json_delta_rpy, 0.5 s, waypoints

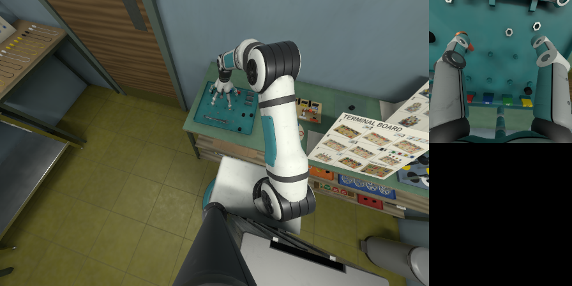R 594 324 67, 0 0 -100, 73 69 0, 158, tips 0 -90 147, 85 -27 146, 53 72 146, -53 73 147, -85 -28 146. Base. Camera -4 205 818, 35 10 -93, 28 -96 0

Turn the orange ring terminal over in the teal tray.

{"arm": {"position": {"x": -6.8, "y": -5.0, "z": -15.0}, "thumb": {"thumb_x": 0.0, "thumb_y": 0.3, "thumb_z": 0.6}, "index": {"index_x": -0.3, "index_y": 0.3, "index_z": 0.3}, "middle": {"middle_x": -0.4, "middle_y": 0.1, "middle_z": 0.3}, "ring": {"ring_x": 0.2, "ring_y": 0.0, "ring_z": -0.6}, "little": {"little_x": 0.3, "little_y": -0.3, "little_z": 0.2}}}
